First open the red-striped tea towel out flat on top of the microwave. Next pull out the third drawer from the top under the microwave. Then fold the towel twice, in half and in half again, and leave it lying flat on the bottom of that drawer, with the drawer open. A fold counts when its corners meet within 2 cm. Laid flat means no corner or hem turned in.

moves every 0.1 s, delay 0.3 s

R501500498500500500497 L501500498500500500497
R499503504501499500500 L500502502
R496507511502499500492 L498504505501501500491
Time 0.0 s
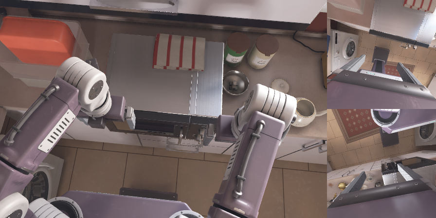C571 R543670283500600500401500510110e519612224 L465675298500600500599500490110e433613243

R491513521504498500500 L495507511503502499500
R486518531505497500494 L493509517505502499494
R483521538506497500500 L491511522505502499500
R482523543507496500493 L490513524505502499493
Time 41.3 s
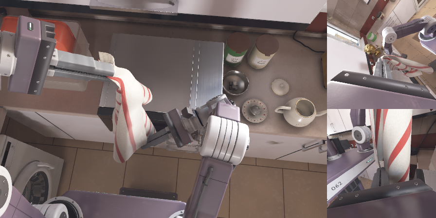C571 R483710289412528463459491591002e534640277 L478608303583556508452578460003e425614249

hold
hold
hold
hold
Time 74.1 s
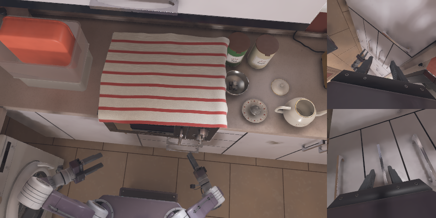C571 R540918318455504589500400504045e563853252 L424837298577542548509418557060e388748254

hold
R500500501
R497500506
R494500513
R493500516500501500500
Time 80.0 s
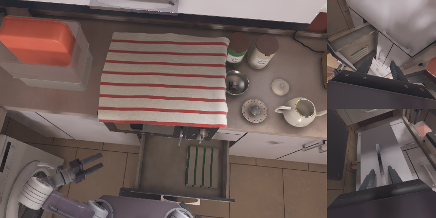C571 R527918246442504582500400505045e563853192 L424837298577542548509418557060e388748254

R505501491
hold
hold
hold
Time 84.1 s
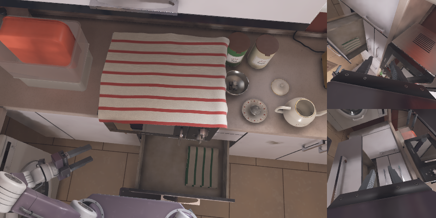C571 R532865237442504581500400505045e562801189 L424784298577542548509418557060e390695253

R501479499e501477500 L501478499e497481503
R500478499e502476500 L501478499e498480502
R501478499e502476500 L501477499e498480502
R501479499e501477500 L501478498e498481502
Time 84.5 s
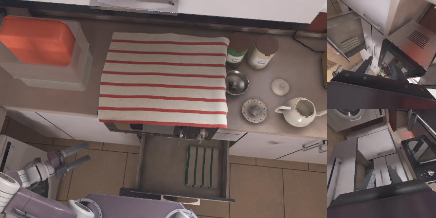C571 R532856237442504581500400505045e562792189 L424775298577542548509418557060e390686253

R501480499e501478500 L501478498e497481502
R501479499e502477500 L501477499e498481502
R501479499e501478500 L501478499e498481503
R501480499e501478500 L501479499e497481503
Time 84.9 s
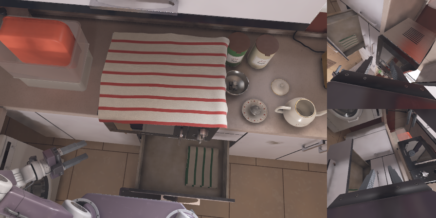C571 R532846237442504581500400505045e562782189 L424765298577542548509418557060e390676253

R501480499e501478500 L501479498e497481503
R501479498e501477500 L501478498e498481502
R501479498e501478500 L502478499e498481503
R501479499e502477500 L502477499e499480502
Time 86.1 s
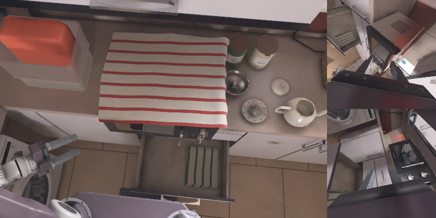C571 R532820237441504581500400505045e560756190 L424739298577542548509418557060e388650254

hold
hold
hold
R502498498e501496500 L501496499e498499502
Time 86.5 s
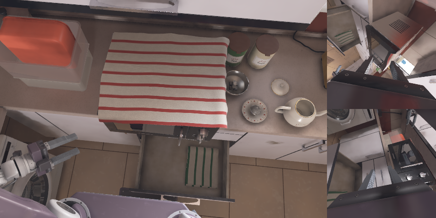C571 R532818237441504581500400505045e560754190 L424738298577542548509418557060e388648254

R502491498e501489500 L501489499e498492503
R501483499e502481500 L501481499e498484502
R501477499e504474498 L501475498e500479501
R501473499e507469496 L501472498e502477500
R501475498e505472497 L501474498e500479501
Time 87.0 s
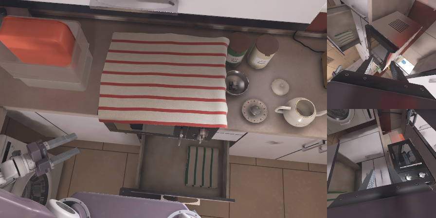C571 R532816237442504581500400505045e561752190 L424735298577542548509418557060e389646254

R501479498e502477500 L502477498e498481503
R502480499e501478501 L501479499e497482503
R501483499e499482503 L501482499e495484505
R501490499e496489504 L501489498e492490506
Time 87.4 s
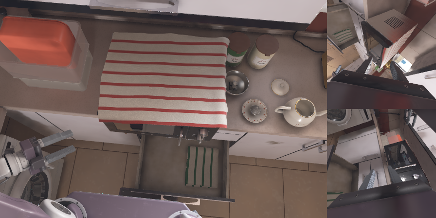C571 R532805237442504581500400505045e562741189 L424724298577542548509418557060e390635253

hold
hold
hold
hold
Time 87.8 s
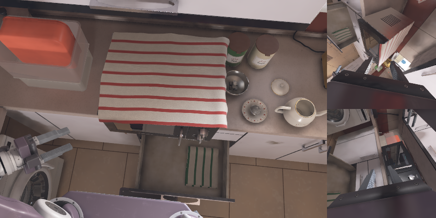C571 R532798237441504581500400505045e561734190 L424717298577542548509418557060e388628254

L502499499
R504497501500500500504
R510490506499500501500
R518482512498499501509
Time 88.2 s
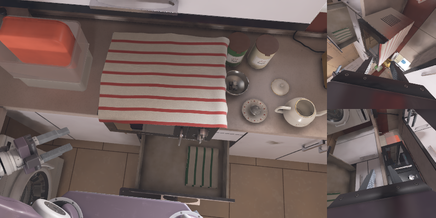C571 R532798237442504581500400505045e560734190 L424717298577542548509418557060e388628254

R524475518496499501500
R528469522495498501509
R530466524494498501500
R531465525494499501508 L501500499501500500500
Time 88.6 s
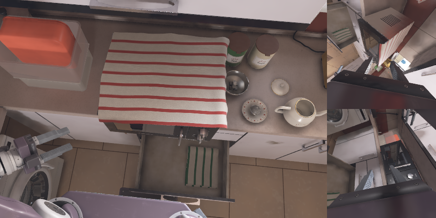C571 R535794241441505580501400507058e567728191 L424717298577542548509418557060e388628254

R530464526495499502500 L501500499
R528464527496498502506 L501500500501501500503
R527464529497498501500 L502501502502501499500
R526465531497498501503 L503503505503502498507
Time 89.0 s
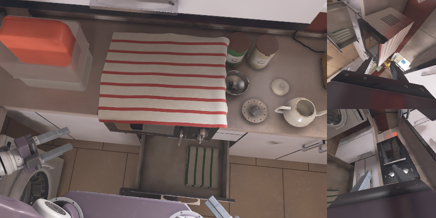C571 R546782250438511578501401515075e583709200 L424717298577542548509418557060e388628254

R523465533498497502500 L504504506504502497500
R521465536500496502500 L504505508505503497507
R519466537501496502500 L504505509506504497500
R517466538501496502500 L504505511506504496506
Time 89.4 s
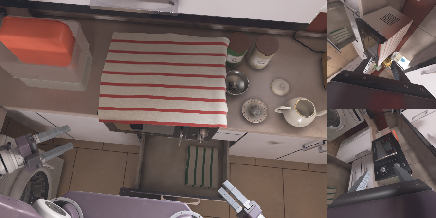C571 R558765264435517574502403523084e590692214 L424718299579539548508416554067e386630256

R516466538501496502500 L505506511506504496500
R514469538501496502500 L506511512507504496504
R510474536499495503500 L509519514508505496500
R503483531498494503500 L511528514507505496500
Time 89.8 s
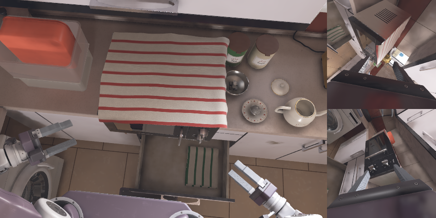C571 R565752278430516569502403524084e590681229 L425720303583532546507413548081e382637263

R497493522497494503500 L512533512506504497500
R495500514497495502500 L512530508505503498500
R496502508497497502500 L510524505504502499500
R498501503498498502500 L507515502502502500500
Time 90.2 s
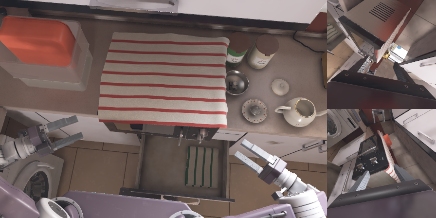C571 R569739295423515562503404527084e587677241 L429728311589520542504407537084e378651273

R499500500
hold
hold
hold
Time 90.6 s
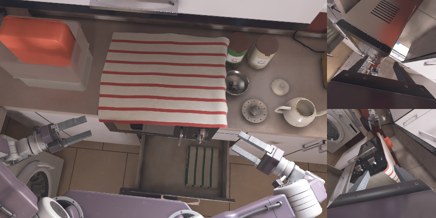C571 R567740300419516557504405531084e586679246 L432738314591515539502405532084e377665280

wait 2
R502500498
L501500498
hold
R502500499
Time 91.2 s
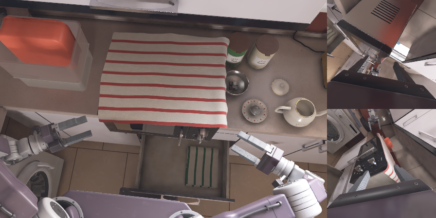C571 R566739300419515556504405532084e586679246 L433739314591516539503405532084e377665280

hold
R500500500 L502499499
R497499505501500499500 L507499502
R494499511 L513499505501500501500
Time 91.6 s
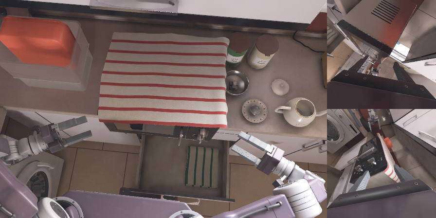C571 R567739300419516556504405532084e586679246 L432739314591516539503405532084e377665280

R491499516 L517498507
R491499517 L518498507
R491498517 L517498507
R491498516 L517498506
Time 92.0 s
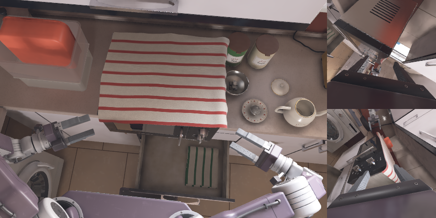C571 R564739304419516556503405531084e585678248 L436739316591516539504405531084e379664282

R490498516 L517498506
R490498515500500500492 L516497506500499500492
R494497510 L512494504
R498496504500501500481 L507491500500500500481
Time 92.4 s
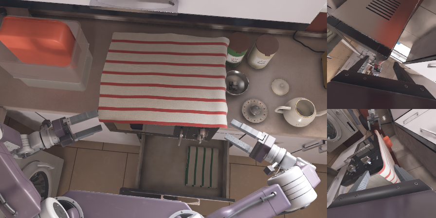C571 R560738311419516556503405531084e583677253 L443738319591516539504405531084e384663286

R500494499 L503488497
R501493496500500500470 L501488495500500500469
R505495494 L500493492
R508497493500500500463 L500499489501500499463
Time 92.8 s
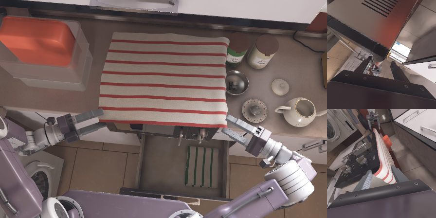C571 R557737316419516557503405531065e581675257 L447736321591517539504405531065e389661288

R509499493 L501503489
R507499493 L501505490500500500500
R504500494
L501501497
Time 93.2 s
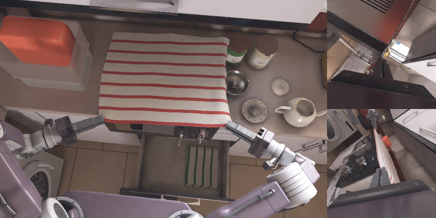C571 R559735314419516557503405531002e581673255 L446733318591516539503405531002e388658287

hold
hold
hold
hold
hold
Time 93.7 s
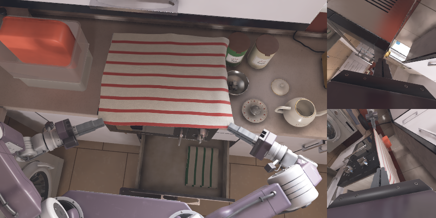C571 R560735312419516557503405531002e582673254 L446735317591516539503405531002e387660286

R501499498 L501498498
R500493495497500501500 L500492497497500500500
R498486490493500502500 L498485495493500501500
R495476484488499502500 L496476493488501501500
R493469480485499503500 L495469492485501501500
R492464480483500503500 L494463490483500500500
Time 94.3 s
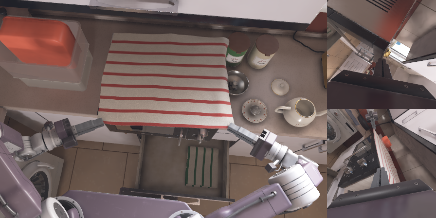C571 R560733311419518556504406534002e582672254 L446732316590518539503406534002e387658286

R492462480483500504500 L494461489483499499500
R493463482483500504500 L494463488483499499500
R494467484485500504500 L495467489485499499500
R496474488489500504500 L497474492489499499500
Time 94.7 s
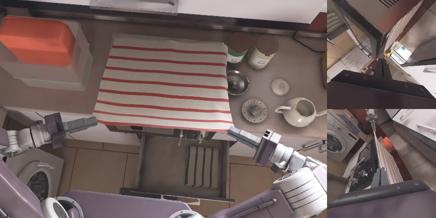C571 R556719304419527552507416554002e577654250 L443719313590527534505416555002e392641277

R498482491492500503500 L499482494492500499500
R500491495 L500491496
L501497498
hold
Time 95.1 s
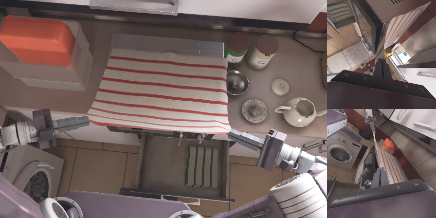C571 R553706299418532547511429569002e570641246 L441706310590533529503429570002e399627265

hold
hold
hold
hold
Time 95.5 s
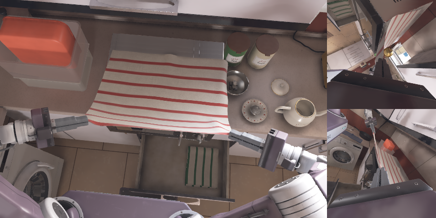C571 R553705298417533546512431571002e569639245 L441705309590533528503430572002e400626264

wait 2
R502498505496502501500 L502497505496499500500
R503495512492503502500 L503495512491497500500
R503493520489503503500 L504492520488496499500
R504491526486504504500 L504490526486495499500
R505489530485505504500 L504489530484495499500
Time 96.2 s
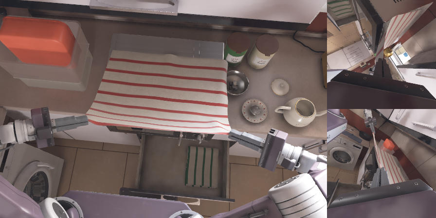C571 R553705299418533546513432572002e568639246 L441704310590534528503432573002e400626264

R505489531484506504500 L504488532483495499500
R504490531484506505500 L504489531483494498500
R504491530484507505500 L505490530483493498500
R505494528484508505500 L505494528483493499500
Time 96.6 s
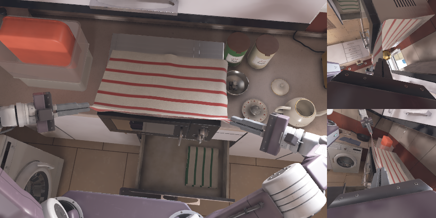C571 R555701310418539543519449584002e566640251 L442701321589539525498449586002e404626266

R505499527485509505500 L506499527483493499500
R506504525486510505500 L506504524484493498500
R507508523486511505500 L506508523484492497500
R507510522486512505500 L506510522483492497500
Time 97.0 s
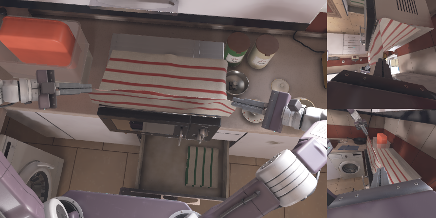C571 R556697323419543540530472591002e566644258 L444697335588543521490473596002e407629272

R506510521487512505500 L507510521483492498500
R506511521487512505500 L507510521484492498500
R506512521487512505500 L507511521484492498500
R506513522488513504500 L507513522485492498500
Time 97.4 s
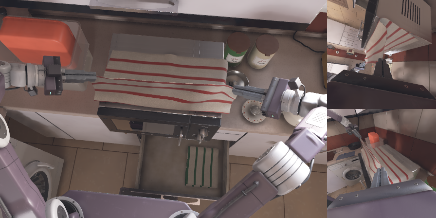C571 R558699333421546541543492590002e566651263 L446699345587545519481495598002e407635280

R507515523489515504500 L507515523486491498500
R507517523490516504500 L507517522487491498500
R507519523491516504500 L507519522487491498500
R507520523492516504500 L508520522488490498500
